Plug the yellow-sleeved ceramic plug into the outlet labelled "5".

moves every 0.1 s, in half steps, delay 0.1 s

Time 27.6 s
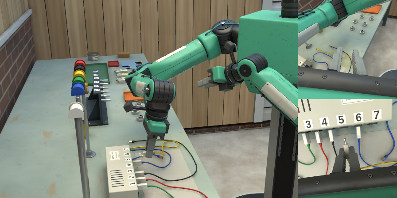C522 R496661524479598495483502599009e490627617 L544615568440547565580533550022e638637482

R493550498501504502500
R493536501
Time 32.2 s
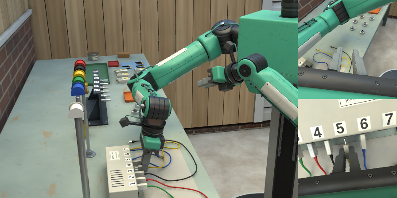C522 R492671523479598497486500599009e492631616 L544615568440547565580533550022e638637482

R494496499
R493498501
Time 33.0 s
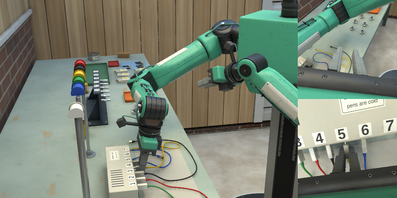C522 R490671522480598497486500599009e492630616 L544615568440547565580533550022e638637482

R486498498
R480498498498500504500
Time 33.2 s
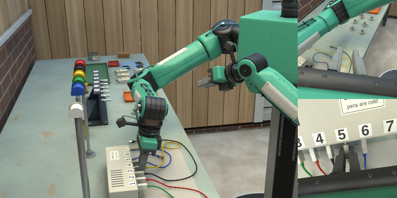C522 R490671522480598497486500599009e492630616 L544615568440547565580533550022e638637482

R478498497
R476498499
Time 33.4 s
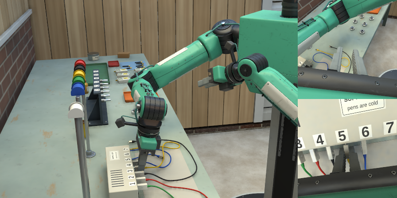C522 R489671522480598496486501599009e492630616 L544615568440547565580533550022e638637482

R482498499
R480498498
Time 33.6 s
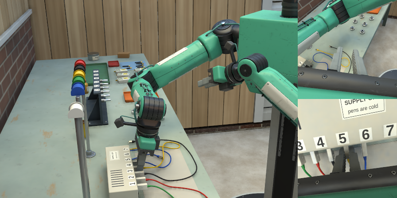C522 R488671522480598496485501599009e492630616 L544615568440547565580533550022e638637482

R482498499
R489498499500502503500
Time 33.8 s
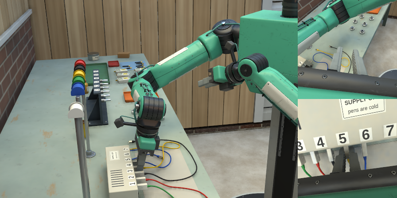C522 R488671522480598497485500599009e492630616 L545615568440547565580533550022e638637482

R496498501498502501500
R501498502
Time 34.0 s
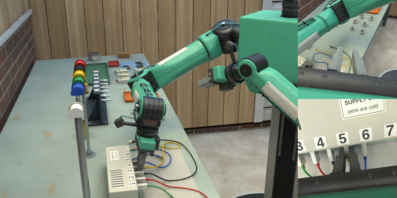C522 R488671522480598497486500599009e492630616 L544615568440547565580533550022e638637482

R507498502
hold
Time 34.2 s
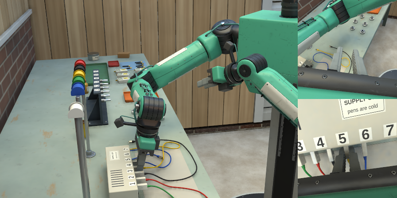C522 R488671522480598496486501599009e492630616 L544615568441547565580533550022e638637482

hold
hold
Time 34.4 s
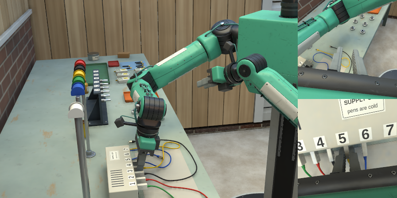C522 R488671522479598496486501599009e492630616 L544615568441547565580533550022e638637482

R504498502 L504498502
R501498502502500499510
hold
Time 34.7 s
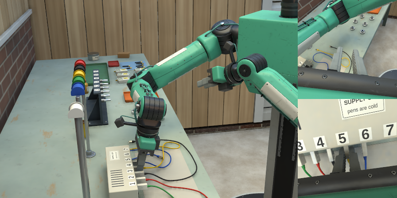C522 R488671522479598496486501599009e492630616 L544615568440547565580533550022e638637482

hold
hold
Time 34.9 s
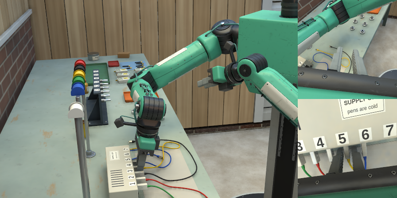C522 R488671522480598496486501599019e492630616 L544615568440547565580533550022e638637482

R503496500
R506484501
R508468501500500500504
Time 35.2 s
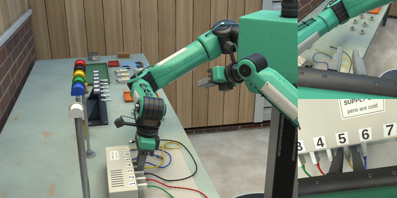C522 R488671522480598497486501599019e492630616 L544615568440547565580533550022e638637482

R512450503e492478493
R518438504500500500523
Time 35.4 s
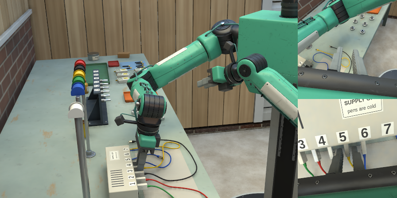C522 R489668522480598497486501599023e491629616 L544615568440547565580533550022e638637482

R527424505e487458490
R535418505500500500516e480434488
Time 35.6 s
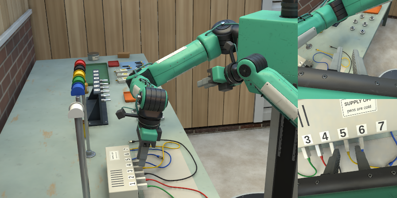C522 R490662523480598496486501599044e490627615 L544615568440547565580533550022e638637482

R532424505e478426492
R527440505e485440491
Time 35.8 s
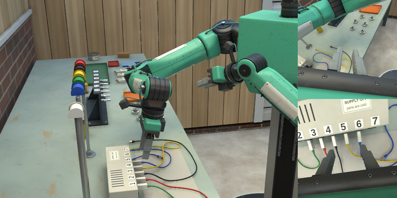C522 R494654523480598496486501599060e488620614 L544615568440547565580533550022e638637482

R515466503e493468495
hold
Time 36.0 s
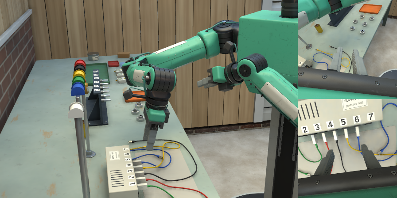C522 R497647523479598496486501599060e486613614 L544615568440547565580533550022e638637482

hold
hold
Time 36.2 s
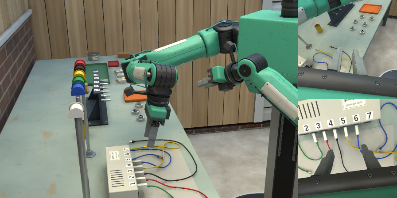C522 R497646524480598497486501599060e486612614 L544615568440547565580533550022e638637482

hold
hold
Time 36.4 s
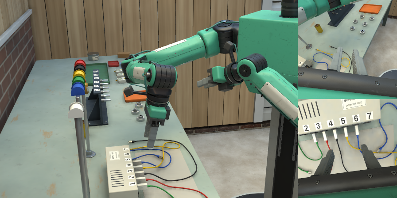C522 R497646524480598497486501599060e486612614 L544615568440547565580533550022e638637482

hold
hold
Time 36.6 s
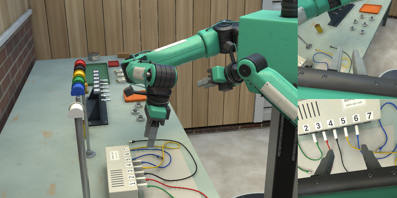C522 R497646524480598497486501599060e486612614 L544615568440547565580533550022e638637482

hold
hold
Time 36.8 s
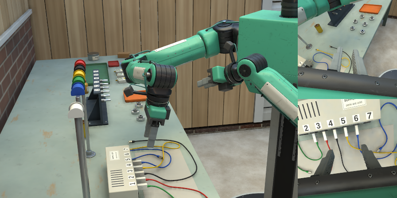C522 R497646524480598497486501599060e486612614 L544615568440547565580533550022e638637482

hold
hold
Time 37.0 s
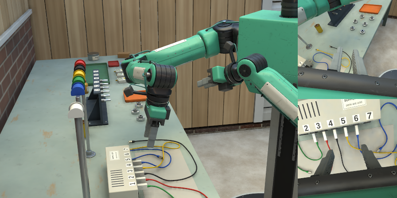C522 R497646524480598497486501599060e486612614 L544615568440547565580533550022e638637482

done
